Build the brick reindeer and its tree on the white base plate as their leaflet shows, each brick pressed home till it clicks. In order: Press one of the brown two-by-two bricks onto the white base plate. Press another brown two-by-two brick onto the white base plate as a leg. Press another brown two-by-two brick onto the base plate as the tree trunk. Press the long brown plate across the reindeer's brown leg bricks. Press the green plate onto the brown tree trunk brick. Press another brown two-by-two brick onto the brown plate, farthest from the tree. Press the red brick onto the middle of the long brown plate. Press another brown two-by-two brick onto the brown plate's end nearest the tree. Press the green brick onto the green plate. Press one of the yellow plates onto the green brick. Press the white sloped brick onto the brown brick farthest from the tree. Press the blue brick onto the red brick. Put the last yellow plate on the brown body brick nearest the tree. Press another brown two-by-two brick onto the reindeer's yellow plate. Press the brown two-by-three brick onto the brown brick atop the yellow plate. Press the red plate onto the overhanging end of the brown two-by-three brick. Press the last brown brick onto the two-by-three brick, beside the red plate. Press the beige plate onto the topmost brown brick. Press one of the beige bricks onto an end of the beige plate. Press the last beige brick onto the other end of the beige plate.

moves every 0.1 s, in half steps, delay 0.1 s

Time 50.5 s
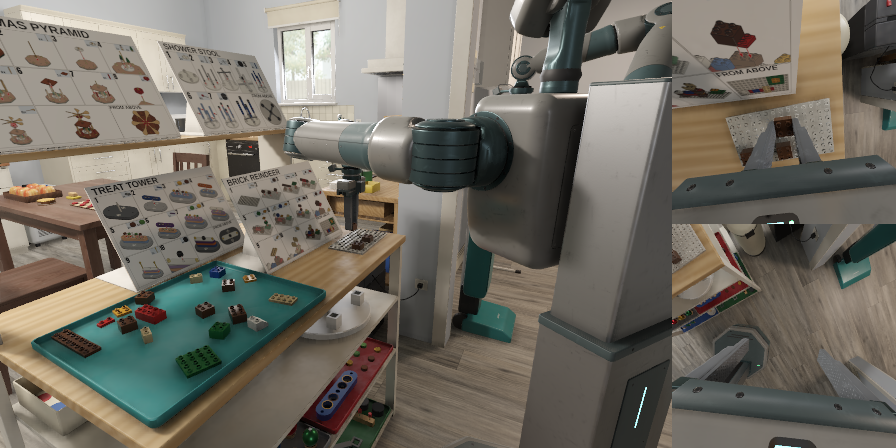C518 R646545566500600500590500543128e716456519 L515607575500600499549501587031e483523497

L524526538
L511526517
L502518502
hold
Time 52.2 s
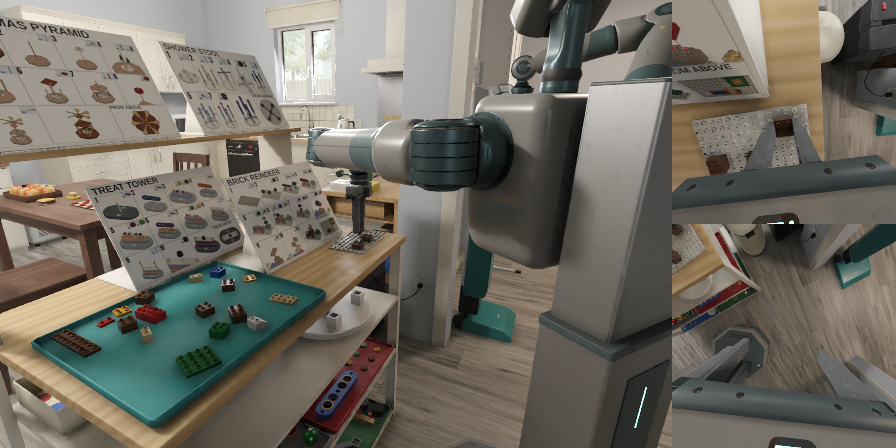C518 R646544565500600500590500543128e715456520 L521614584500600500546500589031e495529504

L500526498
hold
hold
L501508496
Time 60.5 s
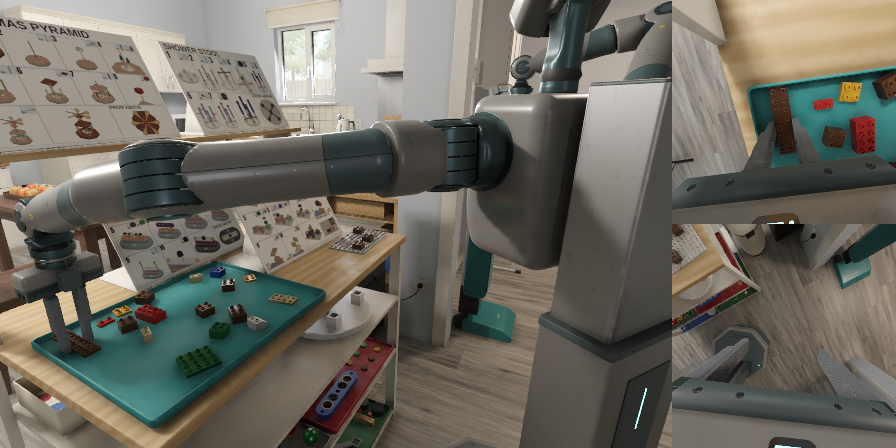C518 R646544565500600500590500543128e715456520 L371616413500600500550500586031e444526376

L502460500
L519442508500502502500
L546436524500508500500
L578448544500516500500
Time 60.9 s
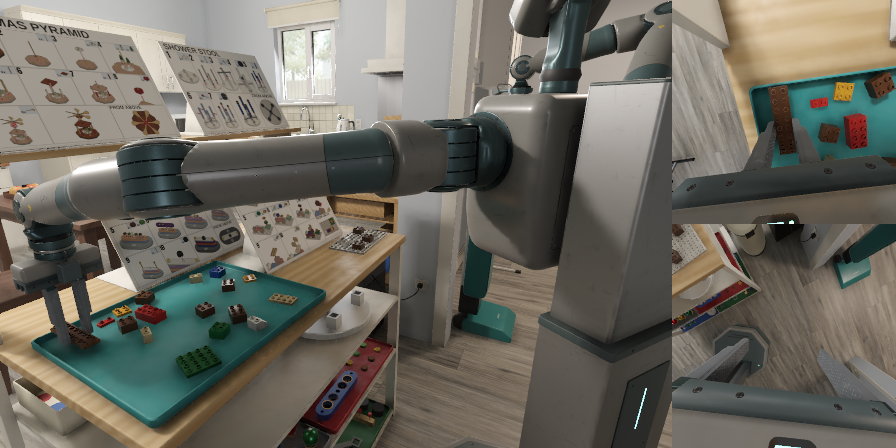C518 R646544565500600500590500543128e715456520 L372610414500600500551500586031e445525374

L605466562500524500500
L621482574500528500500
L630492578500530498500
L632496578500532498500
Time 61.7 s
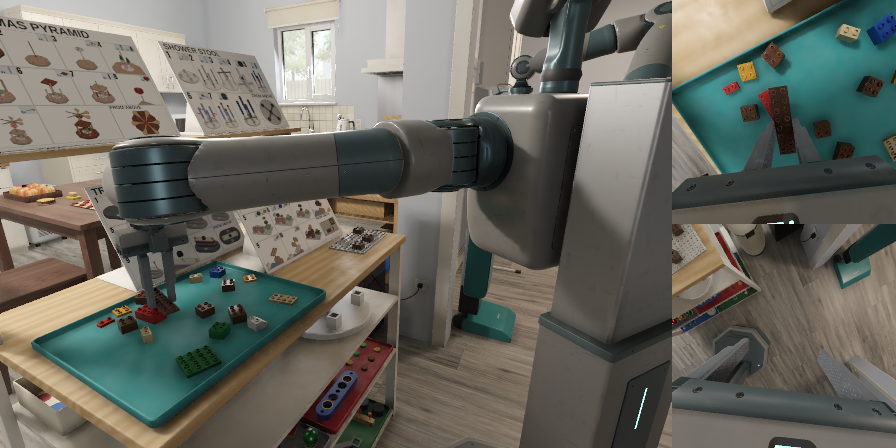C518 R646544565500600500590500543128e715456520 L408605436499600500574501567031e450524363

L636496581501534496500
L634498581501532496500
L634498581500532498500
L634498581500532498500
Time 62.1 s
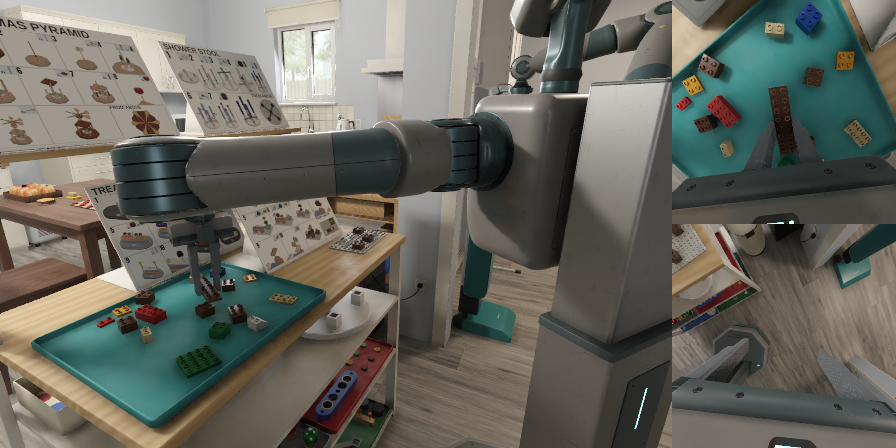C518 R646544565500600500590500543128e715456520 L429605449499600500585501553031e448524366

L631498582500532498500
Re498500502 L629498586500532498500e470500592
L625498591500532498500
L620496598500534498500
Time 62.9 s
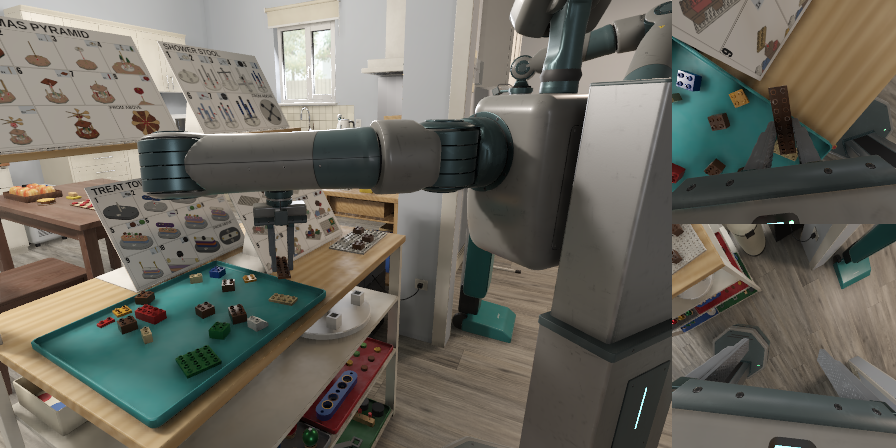C518 R646544565500600500590500543128e715456520 L467604479499600500598501520031e439524398

L597498618500532498500e507494665
L594498621502532500500
L594498621502532500500
L594496621502532500500
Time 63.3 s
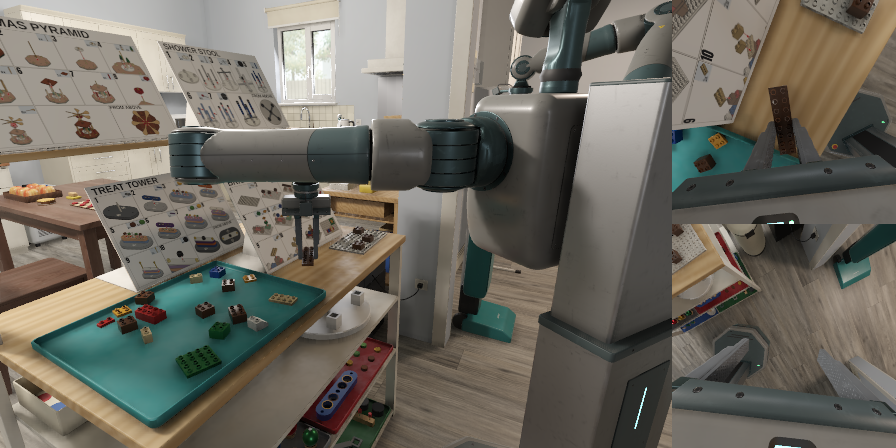C518 R646544565500600500590500543128e715456520 L482604499500600499600500502031e440524423

L592496621502532498500
L592496621502532498500
L592496621502532500500e560498644
L592496621502532500500
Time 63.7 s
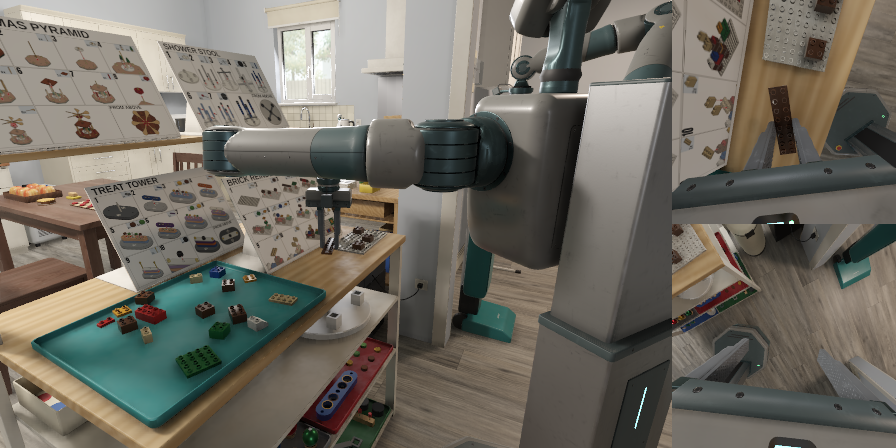C518 R646544566500600500590500543128e715456520 L497604518500600499599500484031e446524448

L592496621502532500500
L591496618502532500500
L588498613502530500500
L580500604502528500500
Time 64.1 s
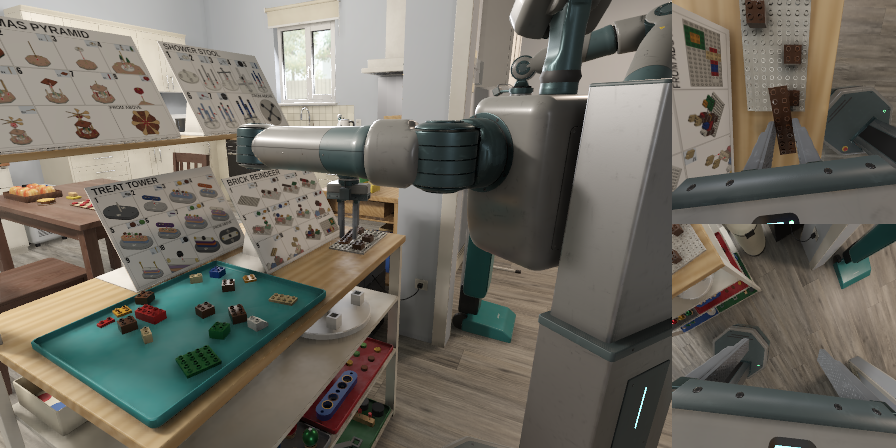C518 R646544566500600500590500543128e715457519 L512604538500600499594500467031e457524470

L569504589502524498500e574506584
L549512564502516498500
L528524539
L511528515502504500500
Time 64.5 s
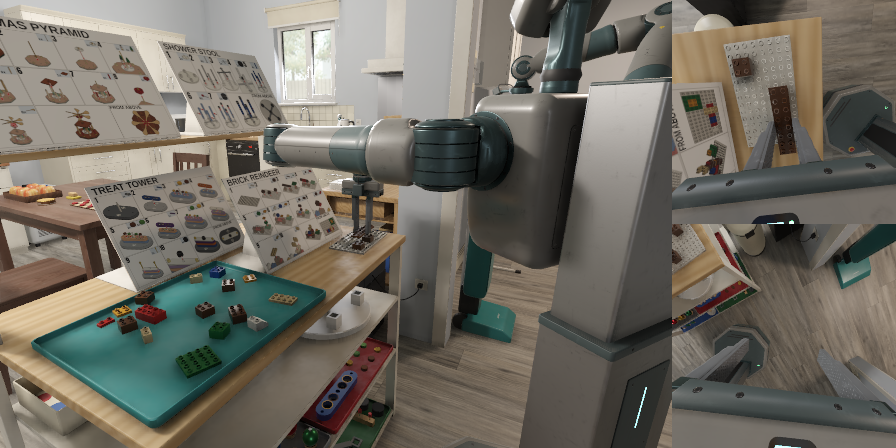C518 R646544566500600500590500543128e715456519 L522605552500600499589500455031e469525485

hold
L500508498
hold
hold
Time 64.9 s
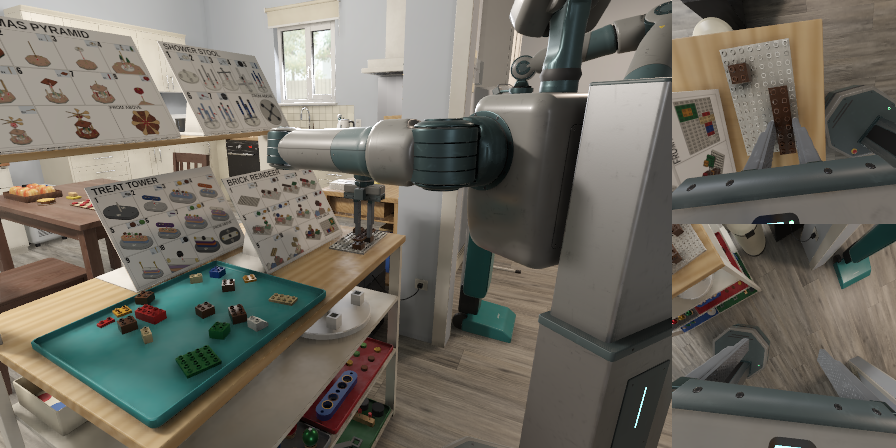C518 R646544566500600500590500543128e715456519 L523608554500600500589500454031e471527487

hold
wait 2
L497498495
L495498495
hold
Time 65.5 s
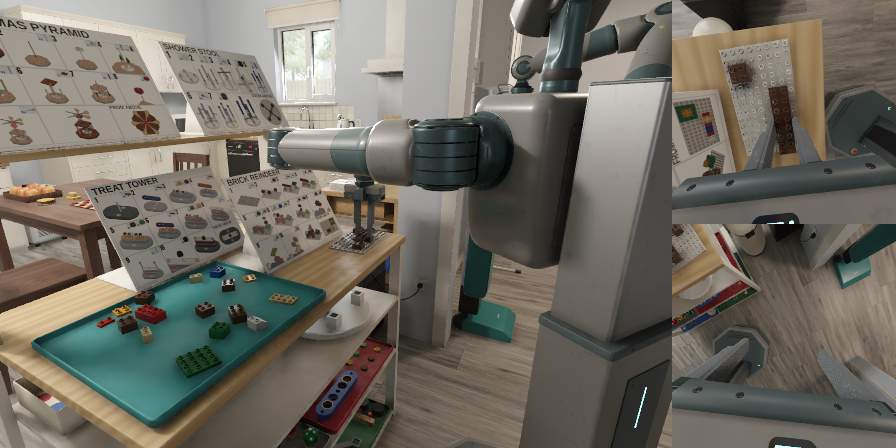C518 R646544566500600500590500543128e715456519 L523608553500600500589500454031e472527487

hold
hold
L499502496
L499504496
L499506496
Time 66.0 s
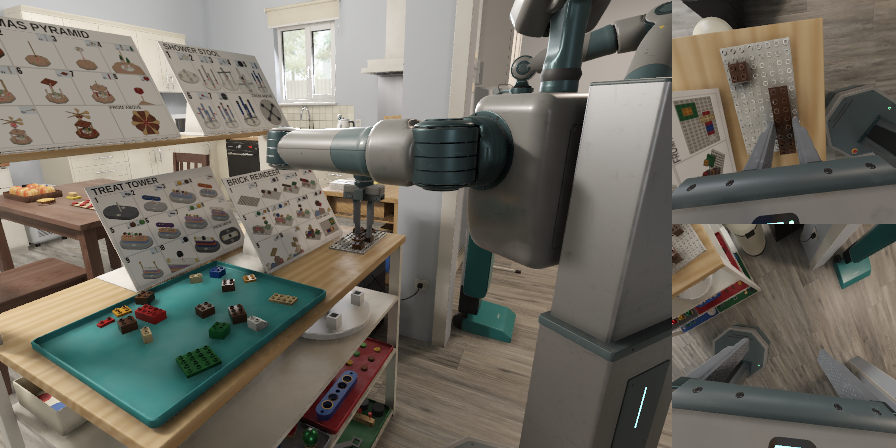C518 R646544566500600500590500543128e715456520 L523608553500600500589500454031e471527487

L498506498
L500506498
L500508498
L500512498
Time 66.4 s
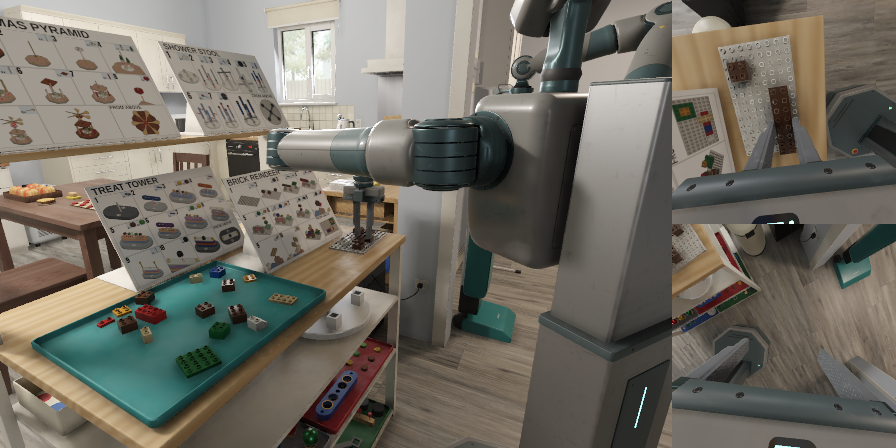C518 R646544566500600500590500543128e715456520 L523610553500600500589500454031e471528487

L498516498
L498522498
L499524496
hold
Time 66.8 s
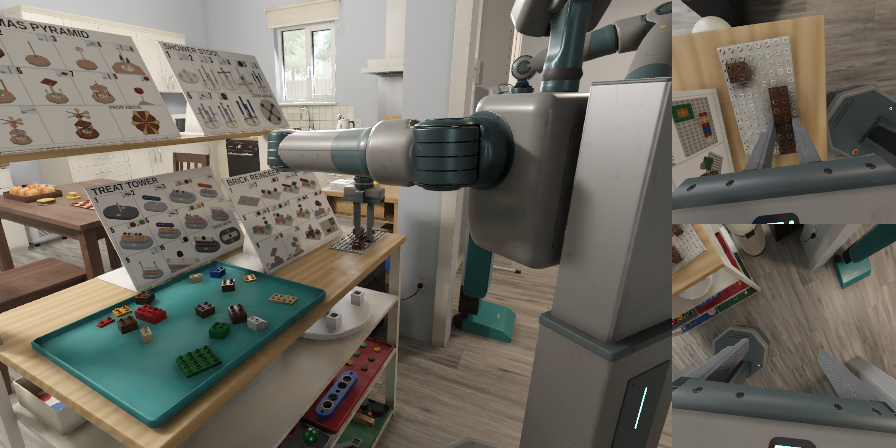C518 R647544565500600500590500543128e715456520 L523610553500600500589500454031e471529487

hold
L499512496
L499500496
L499496496
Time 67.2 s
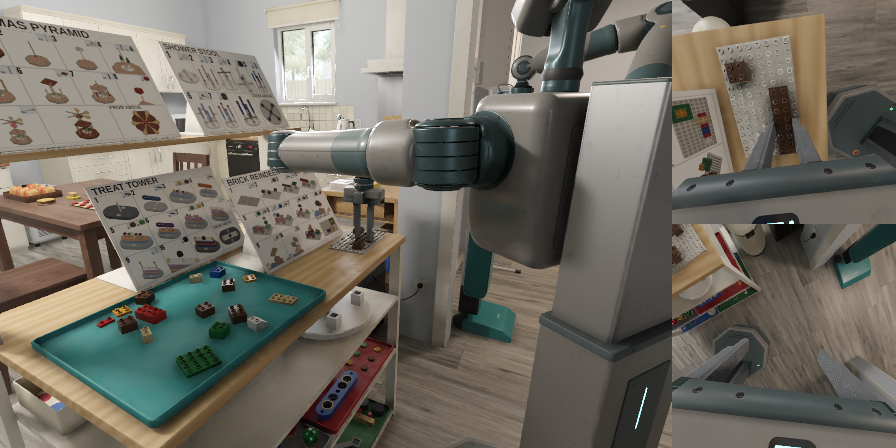C518 R646544565500600500590500543128e715456520 L523611553500600500589500454031e471530487

L499494496
hold
hold
hold
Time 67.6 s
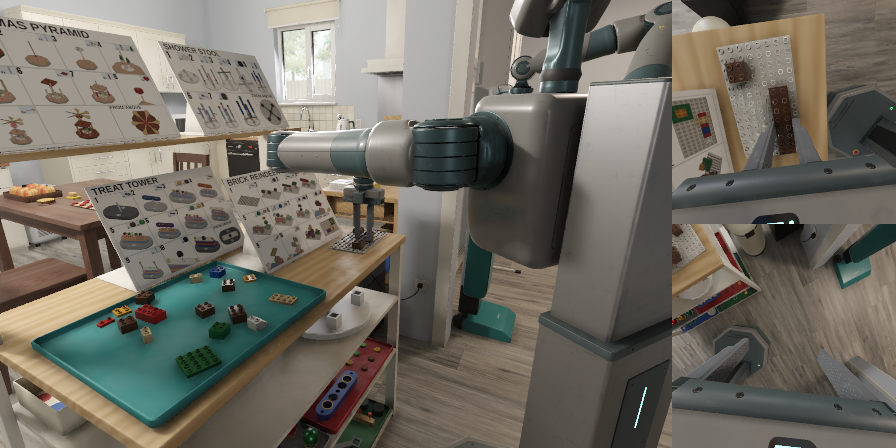C518 R646545566500600500590500543128e715456519 L523611553500600500589500454031e471529487

hold
hold
L498498498500500500540
L498498498500500500540
L498498498500500500537
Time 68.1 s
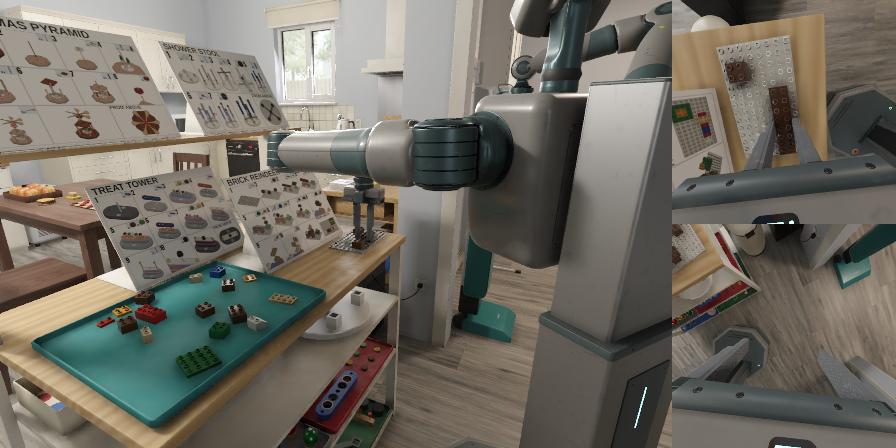C518 R646544566500600500590500543128e715456519 L523611553500600500589500454038e471529487

hold
hold
hold
L499494496
L496478491
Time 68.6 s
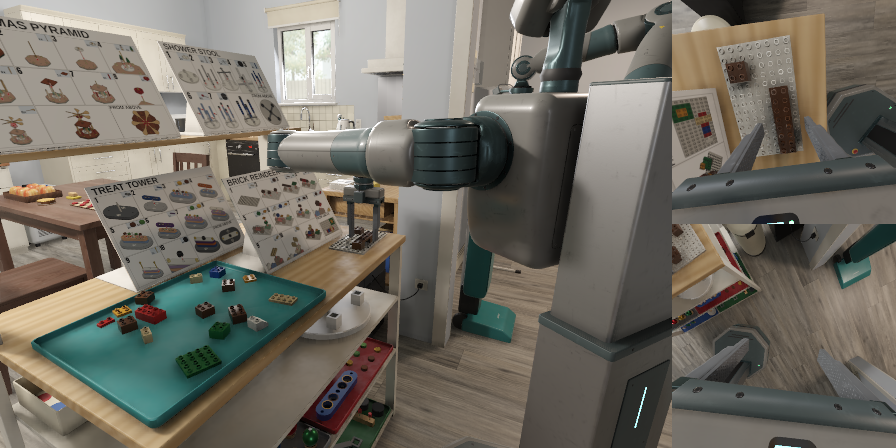C518 R646544566500600500590500543128e715456520 L523611553500600500589500454075e471529487

L490462479
L472464449502504500500e463476463
L453476416502506500500e440480436
L435490387500508500500e420484407
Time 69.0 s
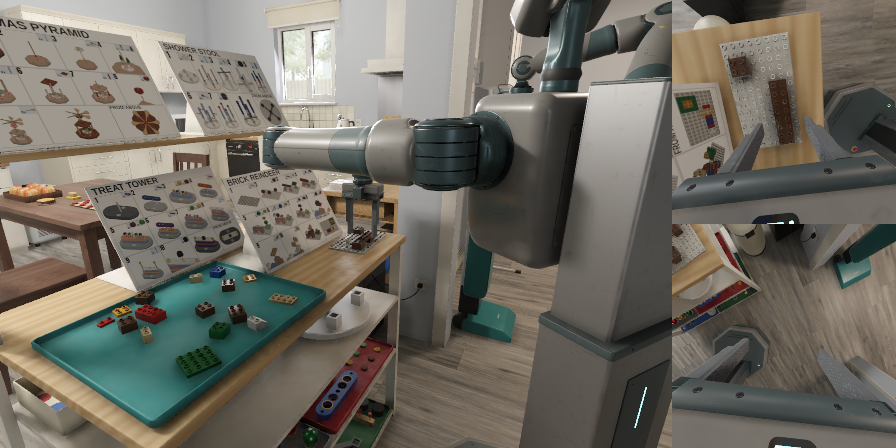C518 R646545566500600500590500543128e715456520 L521606549499600500589500453075e469527485

L428496373498508498500
L426498369498510498500
L427496367498510500500
L427498365498510500500
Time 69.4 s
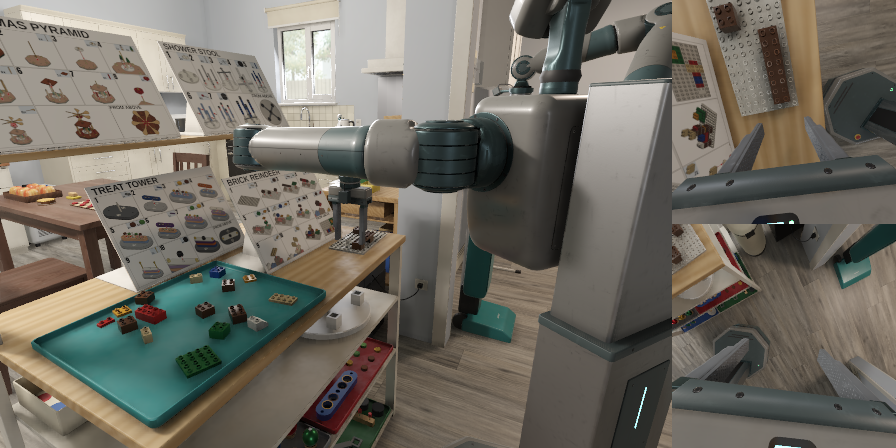C518 R646544565500600500590500543128e715457519 L509605530500600501586500449075e456525468

L427498365498510500500
L425500367498510500500
L425500367498510500500e452492356
L425498367498510500500
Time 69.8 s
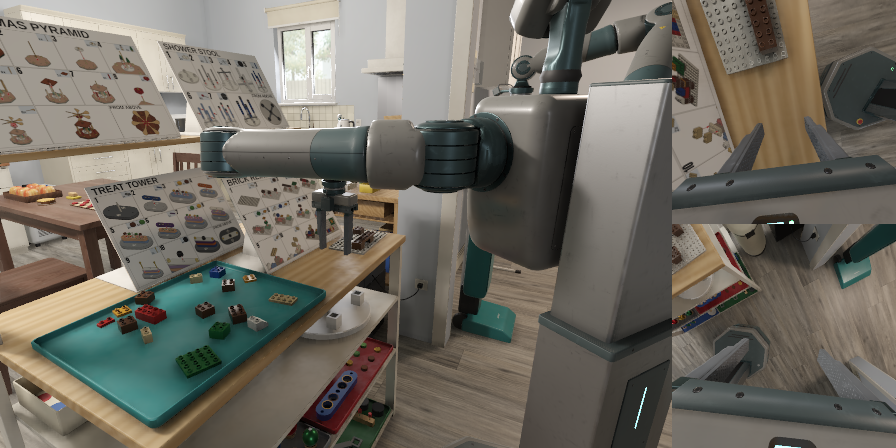C518 R646544565500600500590500543128e715457519 L498605509500600501583500444075e445525446

L427498367500510500500
L427498365500510500500
L427498365500510502500
L427498365498510502500
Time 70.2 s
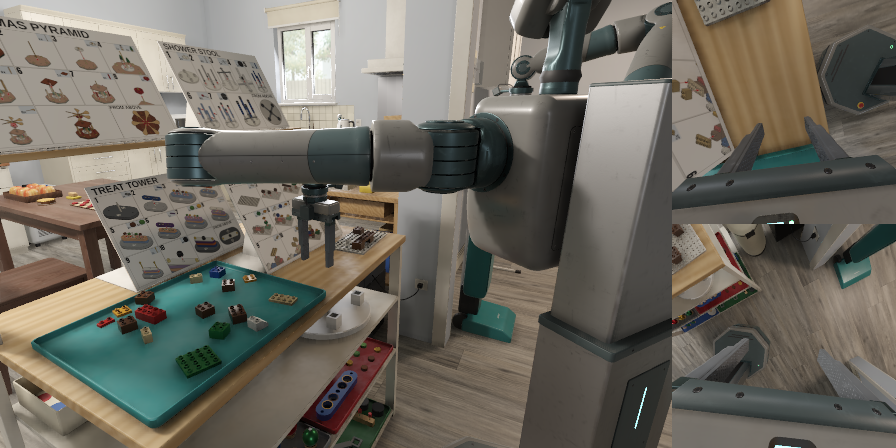C518 R646544565500600500590500543128e715457519 L486605488500600501580500440075e439524421

L429498368498508502500
L427498367498508500500
L427498367498510500500
L427498367498510500500
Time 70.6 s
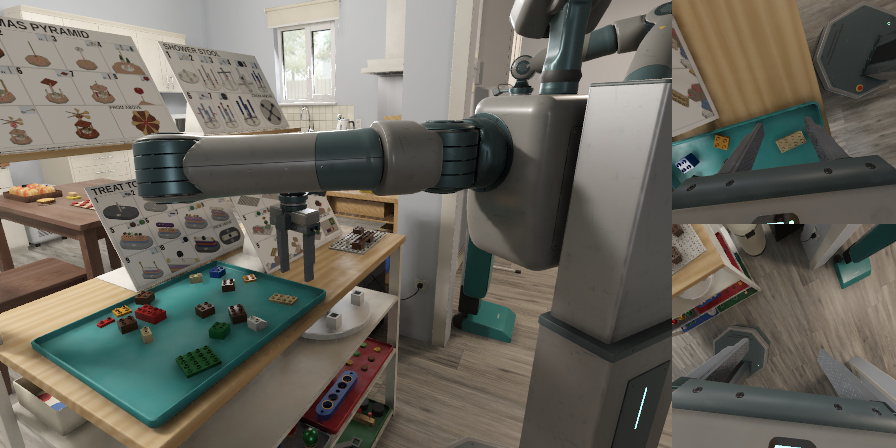C518 R646544565500600500590500543128e715457520 L472605464500600501576500435075e442525385

L427498367498510502500
L427498367500510502500
L427498367500510502500
L429498368500510502500e581502364
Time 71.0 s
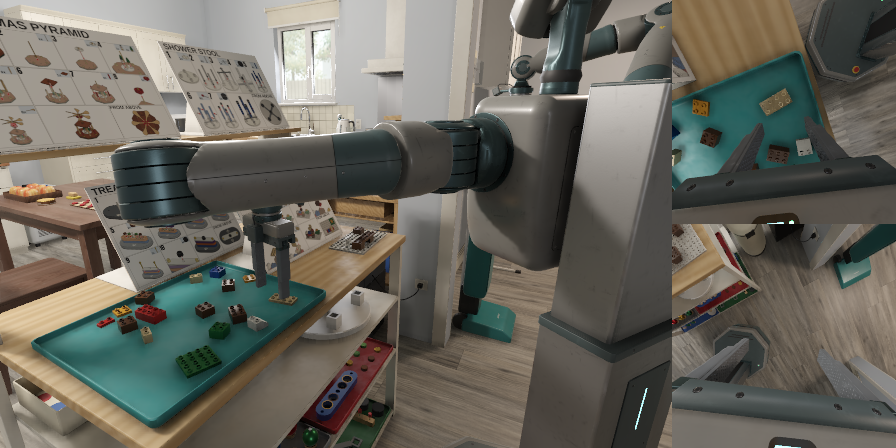C518 R646544565500600500590500543128e715457520 L462605445500600500573500431075e449525365

L429498368500508502500e582502377
L429498368500508500500e587506386
L428498370500508500500e584502400
L430498372498510500500e579500411
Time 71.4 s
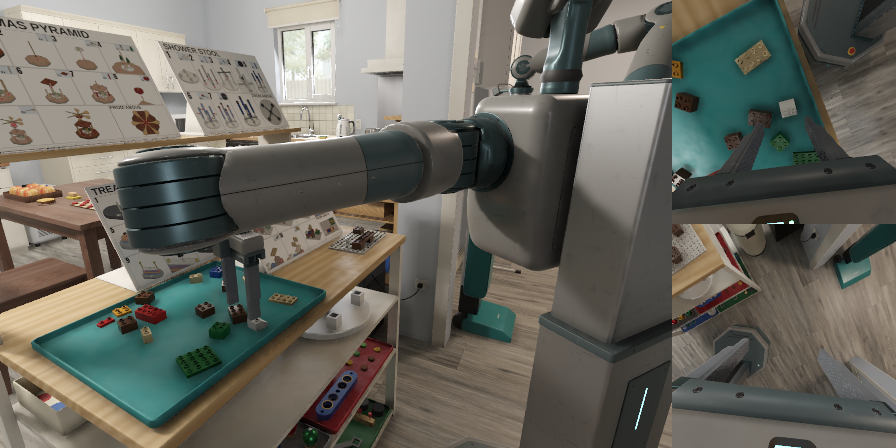C518 R646544565500600500590500543128e715457520 L450605424500600501569500428075e462525343

L434498379498510502500e568500431
L442498391498508502500e560496442
L452500410500506502500e548498457
L467510435500504502500e530498474
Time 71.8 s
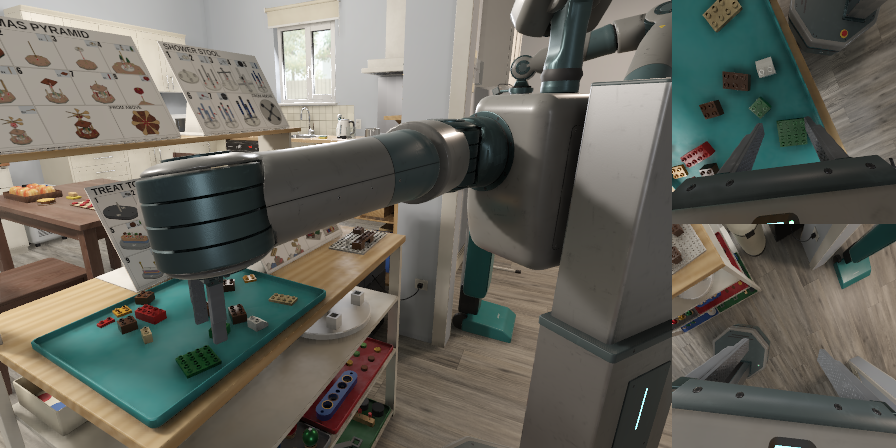C518 R646544565500600500590500543128e715456520 L440605406501600500566500424075e474525330

L480518461e518500485
L492518482e505504497
Le500500500
hold
